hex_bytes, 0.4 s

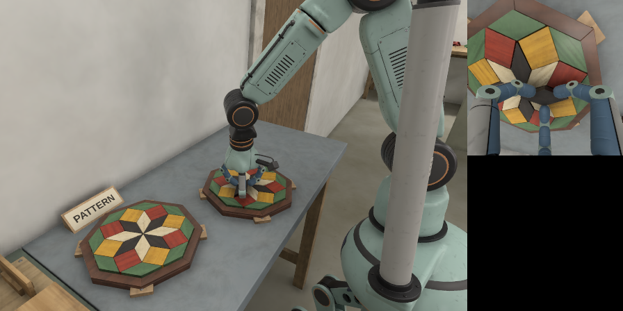R 43 490 684, 7 99 13, -88 13 -46, 33, tips 0 -25 132, 20 12 132, -22 12 133. Base. Camera 525, 2 49 87, 100 -3 0

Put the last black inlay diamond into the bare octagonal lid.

80F81A8436678D87F2E04800800800800800800800800800800800800
